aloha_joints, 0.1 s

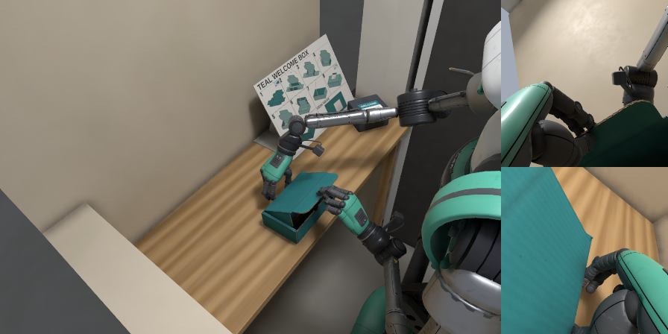R joints 50 19 -54 66 73 -62 -47, 535 -20 50, -1 0 -100, 26 97 -1, 45, tips 14 16 124, 24 76 125, 6 77 126, -10 40 66, -21 39 60. L joints 9 26 -72 97 -112 -75 118, 378 -2 141, 98 -12 -15, -15 1 -99, 0, tips 15 -44 122, 25 -55 127, 5 -56 127, -10 -43 56, -22 -42 51. Torso joints 331. Base. Camera 108 590 910, 47 -54 -70, -82 -55 -13
[0.151, 0.455, -1.261, 1.701, -1.950, -1.312, 2.056, 0.00, 0.015, -0.044, 0.122, 0.025, -0.055, 0.127, 0.005, -0.056, 0.127, -0.010, -0.043, 0.056, -0.022, -0.042, 0.051, 0.873, 0.329, -0.943, 1.152, 1.272, -1.080, -0.821, 0.47, 0.014, 0.016, 0.124, 0.024, 0.076, 0.125, 0.006, 0.077, 0.126, -0.010, 0.040, 0.066, -0.021, 0.039, 0.060, 0.331, 0.000, 0.000, 0.000]

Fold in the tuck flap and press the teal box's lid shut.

[0.163, 0.449, -1.249, 1.690, -1.931, -1.294, 2.056, 0.00, 0.017, -0.056, 0.118, 0.021, -0.042, 0.122, 0.005, -0.043, 0.121, -0.010, -0.042, 0.056, -0.022, -0.042, 0.051, 0.885, 0.312, -0.943, 1.118, 1.277, -1.082, -0.838, 0.48, 0.023, 0.015, 0.125, 0.025, 0.077, 0.125, 0.006, 0.077, 0.126, -0.010, 0.040, 0.065, -0.021, 0.039, 0.059, 0.331, 0.000, 0.000, 0.000]
